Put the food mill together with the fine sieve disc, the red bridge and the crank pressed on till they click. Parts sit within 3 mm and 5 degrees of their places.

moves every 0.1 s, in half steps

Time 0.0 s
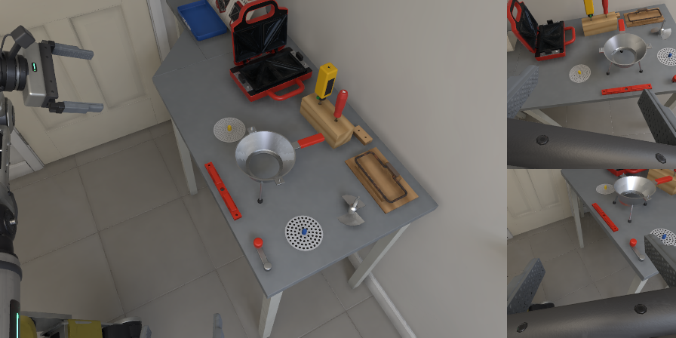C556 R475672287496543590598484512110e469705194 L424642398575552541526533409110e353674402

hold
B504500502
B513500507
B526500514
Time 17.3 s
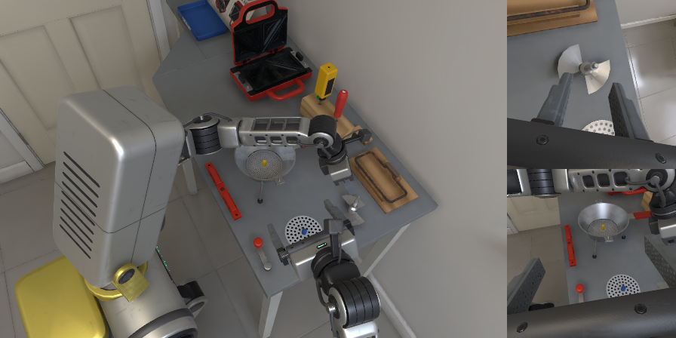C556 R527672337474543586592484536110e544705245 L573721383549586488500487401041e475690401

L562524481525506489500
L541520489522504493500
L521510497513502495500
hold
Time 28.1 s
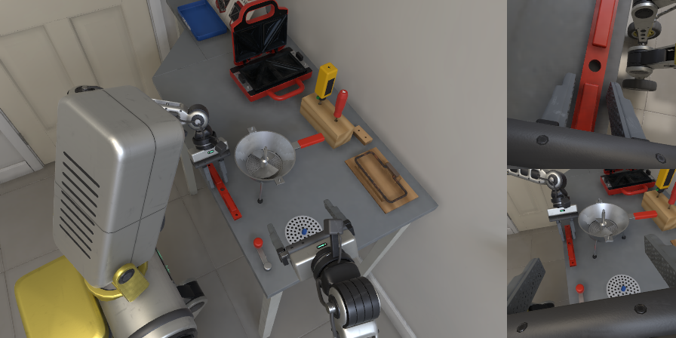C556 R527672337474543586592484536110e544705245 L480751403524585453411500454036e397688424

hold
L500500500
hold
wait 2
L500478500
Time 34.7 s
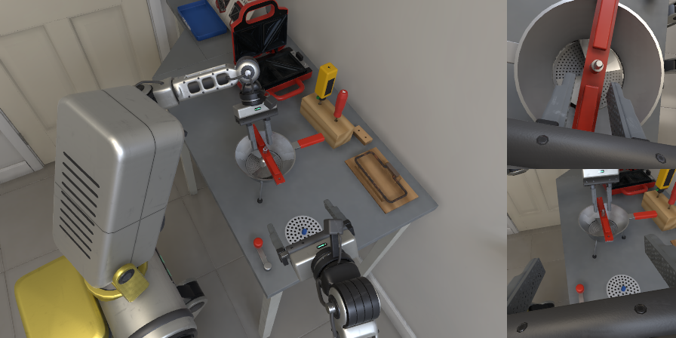C556 R527672337474543586592484536110e544705245 L512720416520585451408500462036e433689426

hold
hold
L500478500
L499452496500498500506
L502438482500490500500
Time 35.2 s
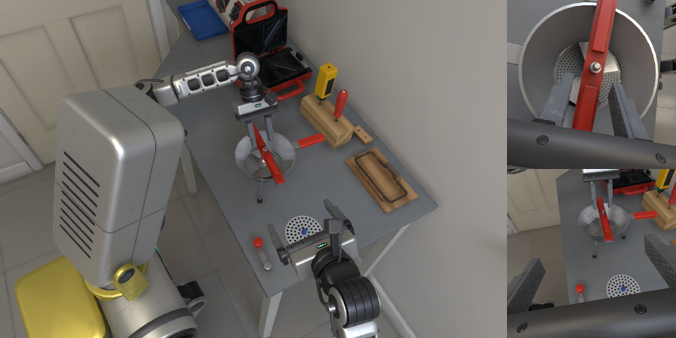C556 R527672337474543586592484536110e544705245 L512716416520585451408500461042e433687427

L504440462502482500500
L507462432502478502500
L508490408502474502500
L508510397500474502500
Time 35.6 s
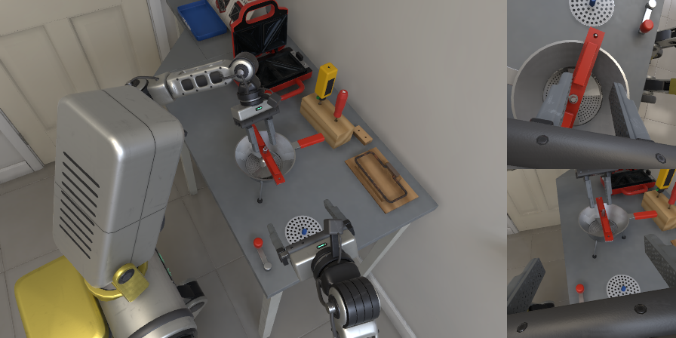C556 R527672337474543586592484536110e544705245 L513707402527586456415499447042e431685427

L507516395500474502500
L509520395502474502500
L508524397502474502500
L506528399500476502500
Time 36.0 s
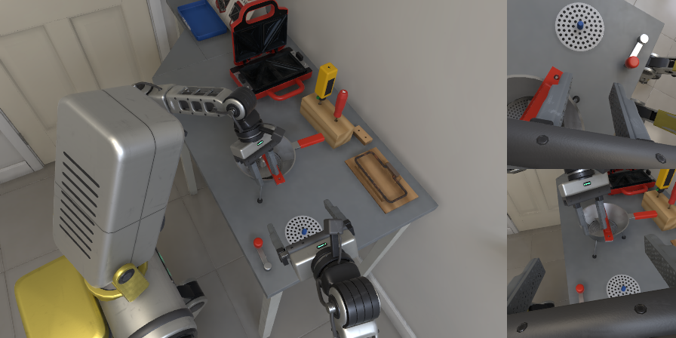C556 R527672337474543586592484536110e544705245 L515712380533587463427499432042e434688426

L504532398500476502500
L506534401502474502500
L505538403502474502500
L504544407502474502500
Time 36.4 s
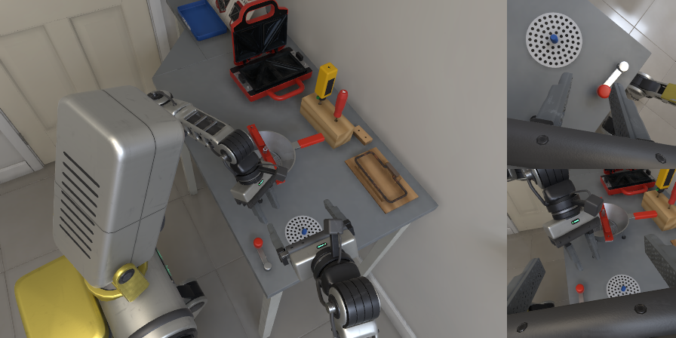C556 R527672337474543586592484536110e544705245 L516719358538588471441499419042e445691422

L503552411502474502500
L503560423502474500500
L503562439502476500500
L503554460502480500500
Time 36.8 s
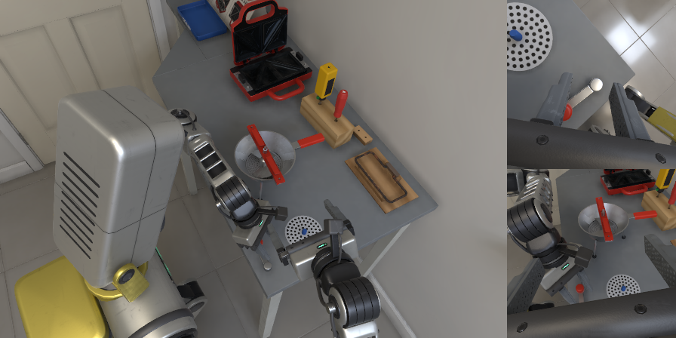C556 R527672337474543586592484536110e545705245 L517732341542589480457500410042e458699413

L501542478502486500500
L500524492
L500508498
hold
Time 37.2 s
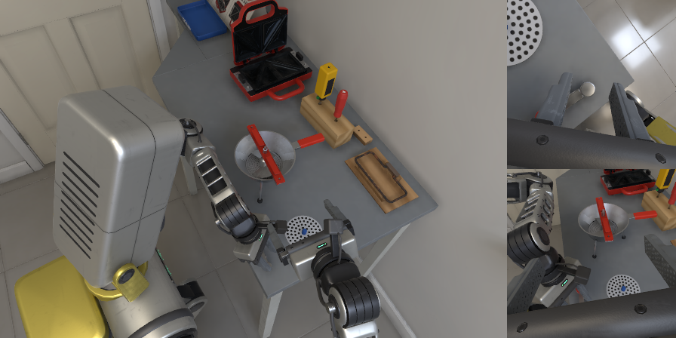C556 R527672337474543586592484536110e544705245 L517737338543589483463500407042e460703410

hold
L500516500500500502500
L500534500
L500546500
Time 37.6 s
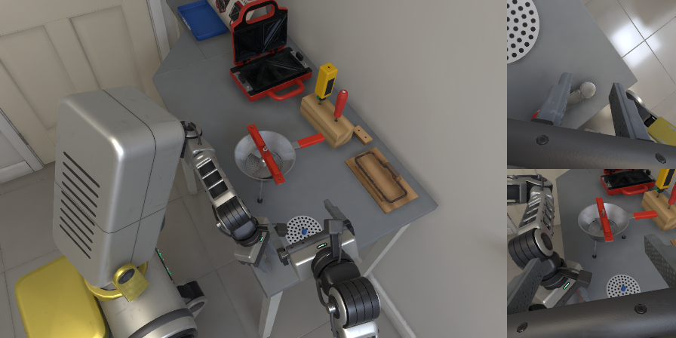C556 R527672337474543586592484536110e544705245 L517742338542589483463500407042e459704409

L500548500
L500540500e490512500
L500528500
L500512500
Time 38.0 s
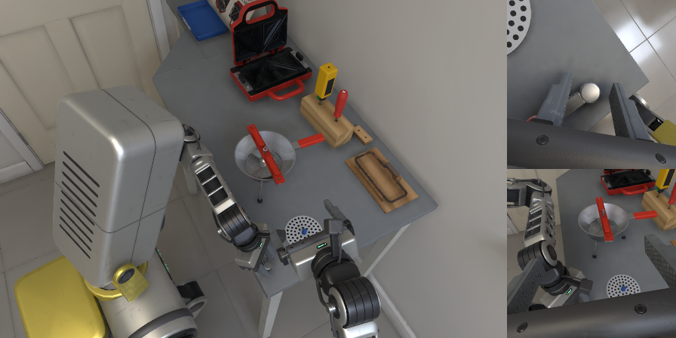C556 R527672337474543586592484536110e544705245 L517750338542589483463500407042e457707409

hold
L500500500
hold
L500500500500500500460
L500500500500500500460
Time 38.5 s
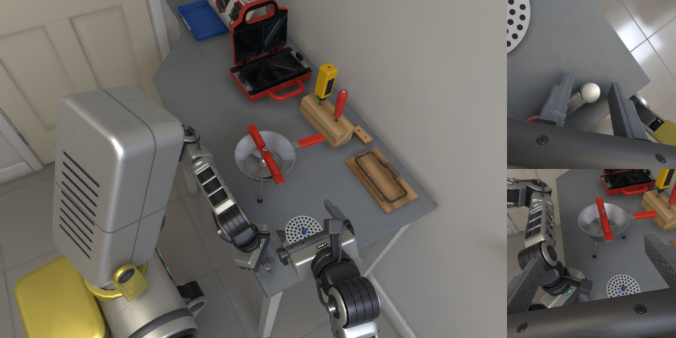C556 R527672337474543586592484536110e544705245 L517750338542589483463500407024e457708409

L500500500500500500476
hold
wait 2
L500476502500498500500
L499448506500496500500
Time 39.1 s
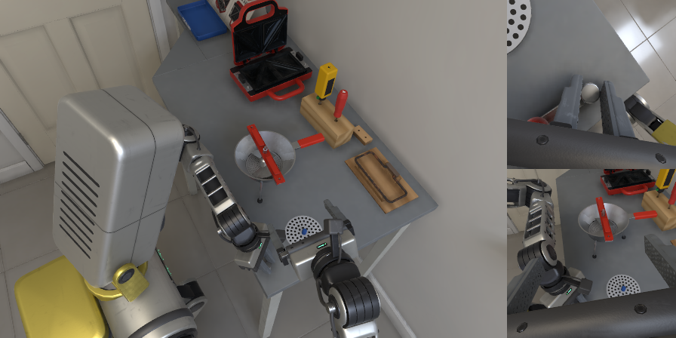C556 R527672337474543586592484536110e544705245 L517748338542589483463500407021e457707409

L493426523500492500500
L486416544500486500500
L481418566500482500500
L482428580500482502500
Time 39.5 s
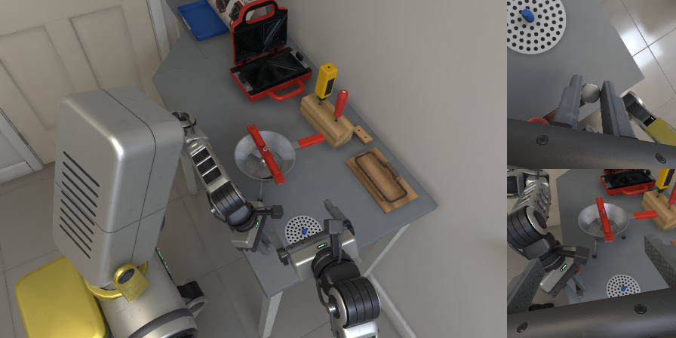C556 R527672337474543586592484536110e544705245 L514731347544589487472500404021e455699415

L486438591502480500500
L489444598502480500500
L492450601500478500500
L497454604500476500500
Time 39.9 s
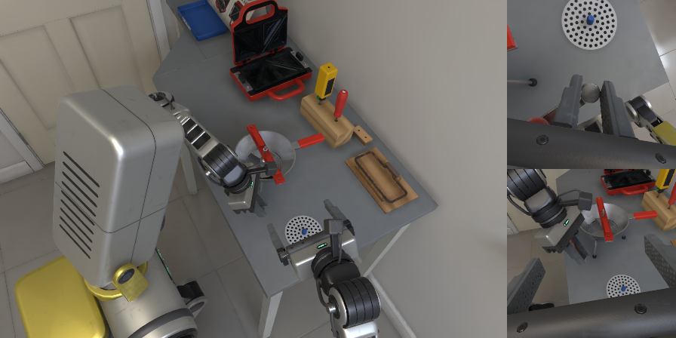C556 R527672337474543586592484536110e544705245 L512719368545589494487500401021e442691423

L501460607500476500500
L503462607500476500500
L507466608502474500500e461474512
L511470607502472500500e472474508
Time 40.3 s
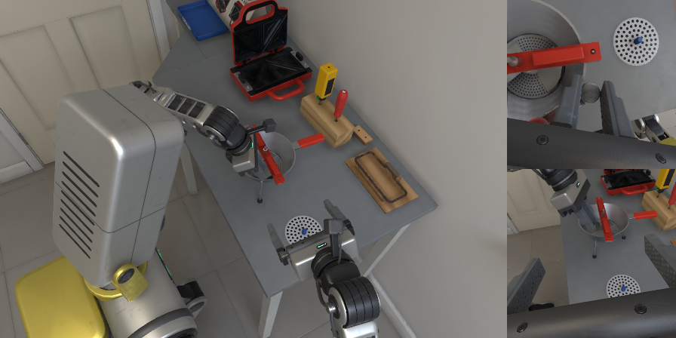C556 R527672337474543586592484536110e544705245 L513710391546589502506500400021e431685427

L516478604500470500500
L516486594500468500500
L512504566502474500500
L506518536502482500500
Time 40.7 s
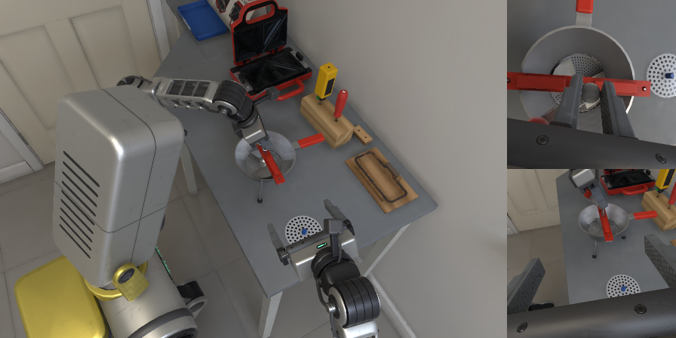C556 R527672337474543586592484536110e544705245 L516708410544589512527500404021e428683428

L503516515500490500500
L501506504
hold
hold
hold
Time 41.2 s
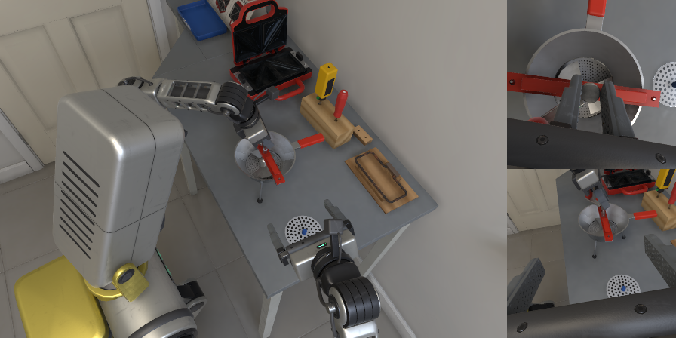C556 R527672337474543586592484536110e544705245 L516710412543589514531500405021e428684428

hold
L498504500
L498508500
L498510500
L498510500
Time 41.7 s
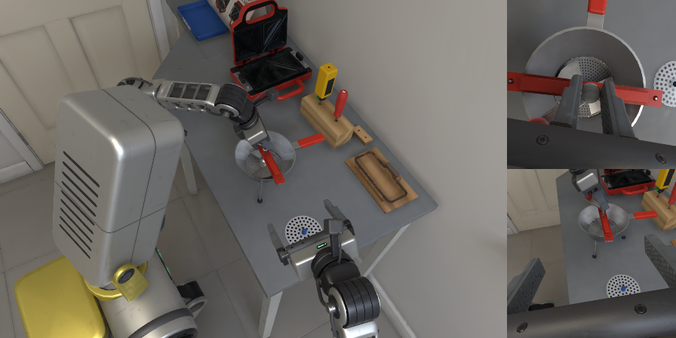C556 R527672337474543586592484536110e544705245 L516711412543589514531500405021e428684428

L500510500
L500512500
L500512500
L500510500
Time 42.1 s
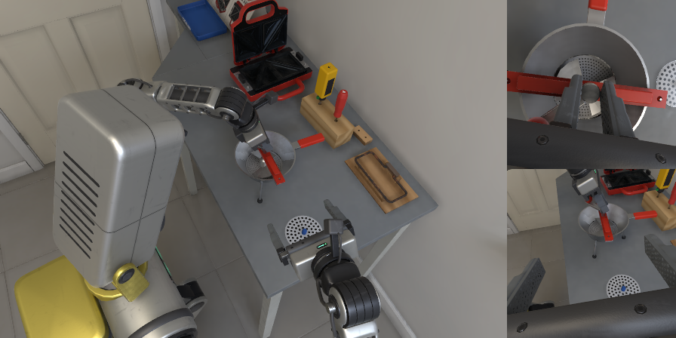C556 R527672337474543586592484536110e544705245 L516714412543589514531500405021e427685428

L500510500
L500514498
L500518498
L500524500
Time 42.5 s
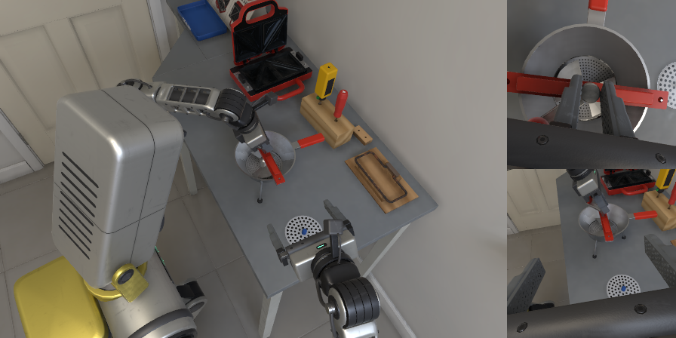C556 R527672337474543586592484536110e544705245 L516714412544589515531500405021e427686428

L500528500
L498534500
L498538500
L500540500
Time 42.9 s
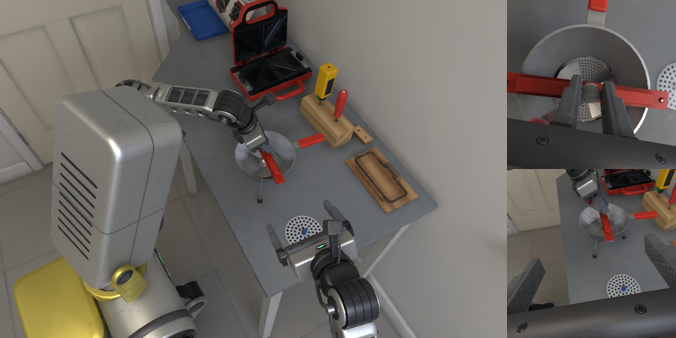C556 R526672337474543586592484536110e544705245 L516715412546588515531500405022e426686428

L500502502499500504500
hold
hold
hold
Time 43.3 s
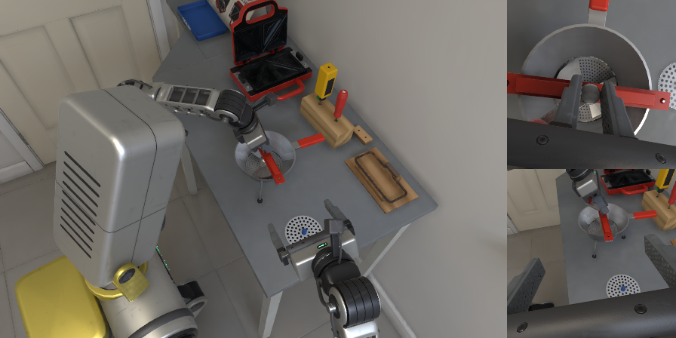C556 R527672337474543586592484536110e544705245 L516715412544588515531500405021e426686428

hold
hold
L498494498499500504500
L498490498
hold
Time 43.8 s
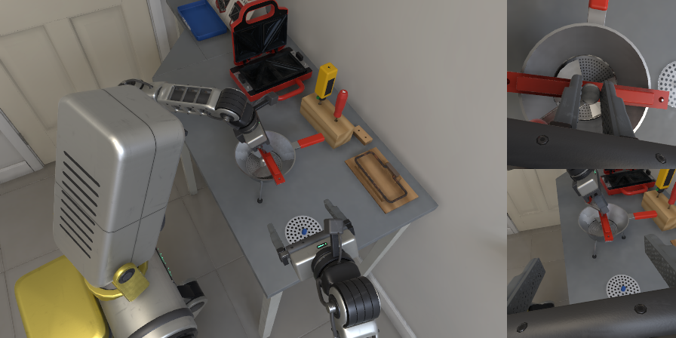C556 R527672337474543586592484536110e544705245 L516714412543589514531500405021e427686428

hold
hold
hold
L498500500500500500521
hold
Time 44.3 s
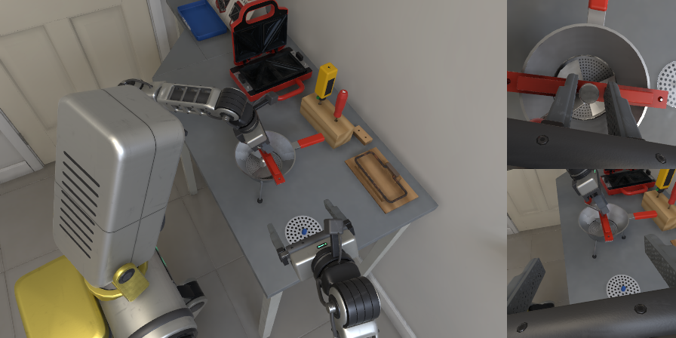C556 R527672337474543586592484536110e544705245 L516714412543589514531500405042e427685428

L500502500
hold
L500498500
L500476500
